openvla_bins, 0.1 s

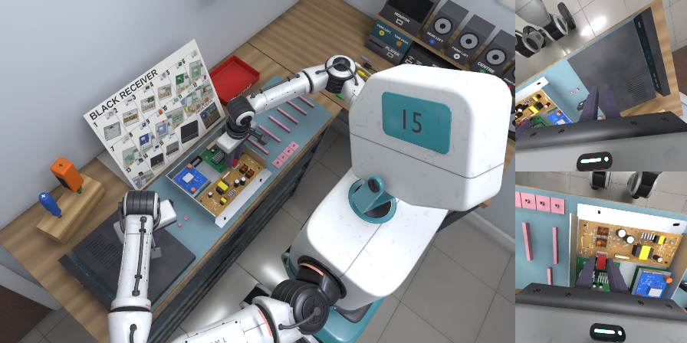R -81 -38 1219, -13 48 87, -62 64 -45, 28. L -278 174 972, -19 41 89, -84 40 -36, 13. Base. Camera 1109, 14 -48 -87

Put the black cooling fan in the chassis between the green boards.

129 124 120 128 128 128 56 129 123 133 128 128 124 97 128 128 128
